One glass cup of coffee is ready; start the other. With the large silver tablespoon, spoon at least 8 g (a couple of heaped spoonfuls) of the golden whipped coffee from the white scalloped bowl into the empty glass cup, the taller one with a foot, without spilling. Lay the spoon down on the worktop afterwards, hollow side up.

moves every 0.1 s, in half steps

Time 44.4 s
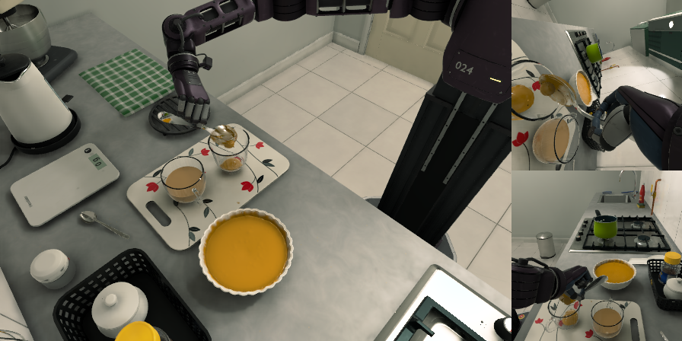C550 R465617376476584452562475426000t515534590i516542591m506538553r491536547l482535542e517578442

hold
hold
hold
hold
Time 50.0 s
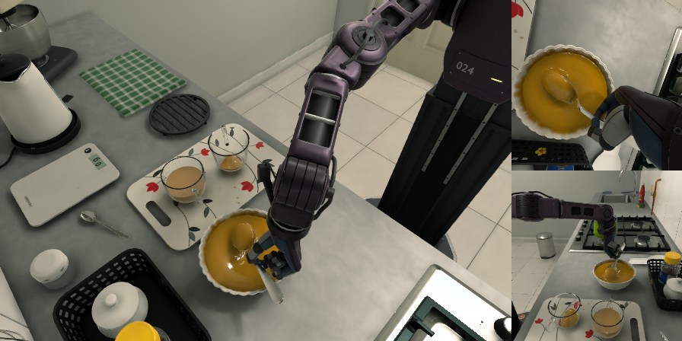C550 R499632306428562470563577509000t516534590i516542591m506538553r491536547l482535542e542575373

R500472504505500504500
R500472504
R503472503504500501500
R503476503
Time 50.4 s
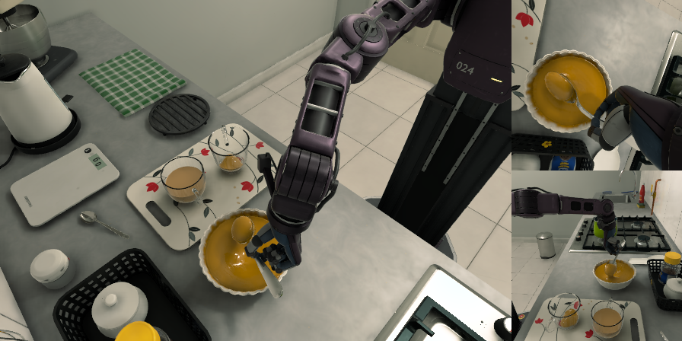C550 R498627306427562471562578511000t516534590i516542591m506538553r491536547l482535542e542572374

R504482501
R502490501
hold
R504498501
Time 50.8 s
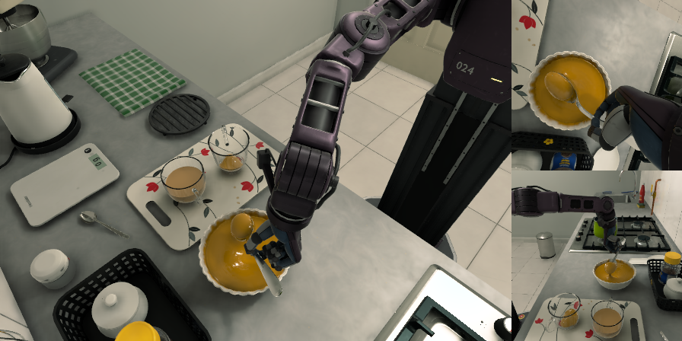C550 R498625306427562472562578511000t516534590i516542591m506538553r491536547l482535542e542571373

R504498501
hold
hold
hold
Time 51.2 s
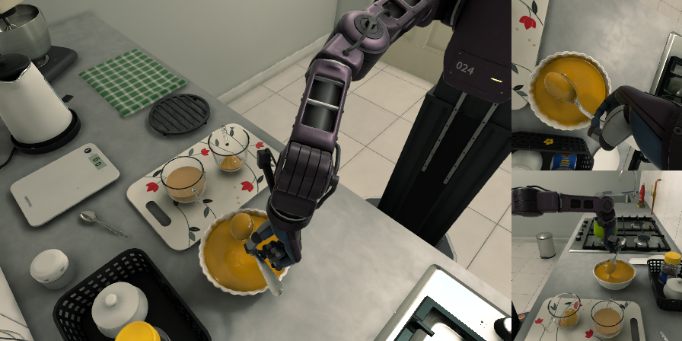C550 R498625306427562472562578511000t516534590i516542591m506538553r491536547l482535542e542571374

hold
hold
hold
hold
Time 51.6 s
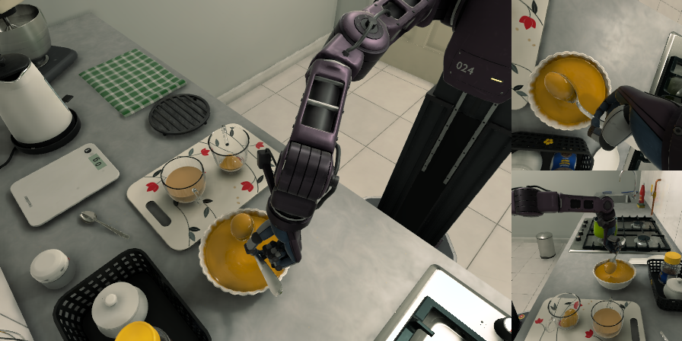C550 R498625306427562472562578511000t516534590i516542591m506538553r491536547l482535542e542571374

hold
hold
hold
hold
